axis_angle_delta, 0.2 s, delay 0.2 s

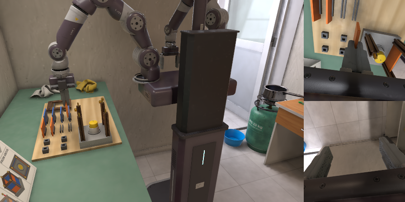R 344 -62 213, 0 0 -100, 0 100 0, 94. L 60 560 177, 3 0 -100, 0 -100 0, 4. Base. Camera -858 496 563, 86 -31 -41, -34 -94 1

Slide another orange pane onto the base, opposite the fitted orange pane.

right position: 0.0 0.0 0.0; rotation: 0.92 -0.38 0.00 0.1
left position: -4.9 -3.6 5.8; rotation: -0.39 -0.92 -0.04 0.9; gripper: 0.0
